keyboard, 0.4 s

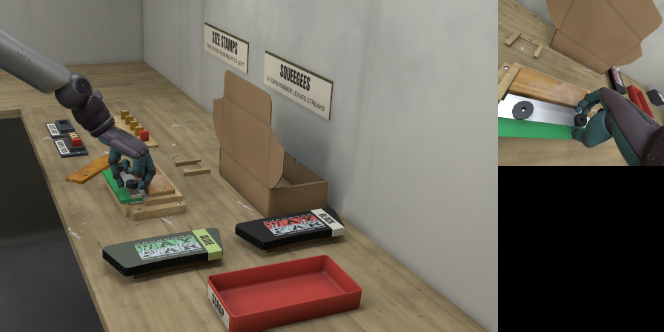R -240 570 1303, -1 100 -2, 100 2 6, 29, tips 15 25 124, 24 69 126, 7 69 125, -10 41 64, -22 40 58. Base. Camera 631, 1 37 93, 100 -4 0

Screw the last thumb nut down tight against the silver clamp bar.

> r1 q32 ring 0 -1 2
